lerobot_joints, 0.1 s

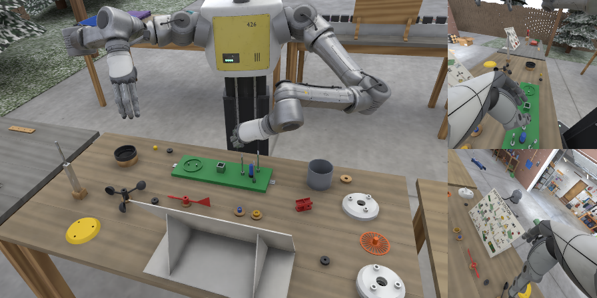R joints 53 82 -30 132 76 -78 49, 564 -302 414, 0 0 -100, 97 26 0, 104, tips 9 -10 133, 25 112 135, 6 113 135, -11 113 131. L joints 50 41 -47 113 106 -73 6, 453 18 215, -63 -10 -77, -21 98 5, 26, tips 15 -29 134, 25 -72 135, 7 -72 135, -11 -72 131. Torso joints 792. Base. Camera 1379 61 847, -80 -11 -59, -8 99 -7
{"right_j1.pos": 52.8, "right_j2.pos": 81.9, "right_j3.pos": -30.4, "right_j4.pos": 132.4, "right_j5.pos": 76.3, "right_j6.pos": -78.3, "right_j7.pos": 48.8, "right_grip.pos": 100, "right_thumb_x.pos": 8.7, "right_thumb_y.pos": -10.1, "right_thumb_z.pos": 133.0, "right_index_x.pos": 24.9, "right_index_y.pos": 112.4, "right_index_z.pos": 134.9, "right_middle_x.pos": 6.5, "right_middle_y.pos": 112.8, "right_middle_z.pos": 135.3, "right_ring_x.pos": -11.4, "right_ring_y.pos": 113.2, "right_ring_z.pos": 131.3, "left_j1.pos": 50.0, "left_j2.pos": 41.3, "left_j3.pos": -46.7, "left_j4.pos": 112.8, "left_j5.pos": 106.4, "left_j6.pos": -73.4, "left_j7.pos": 5.6, "left_grip.pos": 25, "left_thumb_x.pos": 15.1, "left_thumb_y.pos": -29.4, "left_thumb_z.pos": 134.1, "left_index_x.pos": 24.8, "left_index_y.pos": -71.7, "left_index_z.pos": 135.1, "left_middle_x.pos": 6.6, "left_middle_y.pos": -72.0, "left_middle_z.pos": 135.5, "left_ring_x.pos": -11.3, "left_ring_y.pos": -72.4, "left_ring_z.pos": 131.2, "t1.pos": 792.4, "forward.pos": 0.0, "left.pos": 0.0, "turn_left.pos": 0.0}

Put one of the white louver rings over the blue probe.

{"right_j1.pos": 52.8, "right_j2.pos": 81.9, "right_j3.pos": -30.3, "right_j4.pos": 132.5, "right_j5.pos": 76.4, "right_j6.pos": -78.3, "right_j7.pos": 48.8, "right_grip.pos": 100, "right_thumb_x.pos": 8.8, "right_thumb_y.pos": -9.9, "right_thumb_z.pos": 133.1, "right_index_x.pos": 24.9, "right_index_y.pos": 112.2, "right_index_z.pos": 134.9, "right_middle_x.pos": 6.5, "right_middle_y.pos": 112.7, "right_middle_z.pos": 135.4, "right_ring_x.pos": -11.4, "right_ring_y.pos": 113.0, "right_ring_z.pos": 131.4, "left_j1.pos": 50.0, "left_j2.pos": 41.3, "left_j3.pos": -46.8, "left_j4.pos": 112.9, "left_j5.pos": 106.3, "left_j6.pos": -73.4, "left_j7.pos": 5.7, "left_grip.pos": 25, "left_thumb_x.pos": 15.2, "left_thumb_y.pos": -29.1, "left_thumb_z.pos": 134.1, "left_index_x.pos": 25.1, "left_index_y.pos": -72.7, "left_index_z.pos": 135.2, "left_middle_x.pos": 6.6, "left_middle_y.pos": -72.7, "left_middle_z.pos": 135.5, "left_ring_x.pos": -11.2, "left_ring_y.pos": -72.7, "left_ring_z.pos": 131.3, "t1.pos": 792.3, "forward.pos": 18.4, "left.pos": 24.3, "turn_left.pos": -5.3}
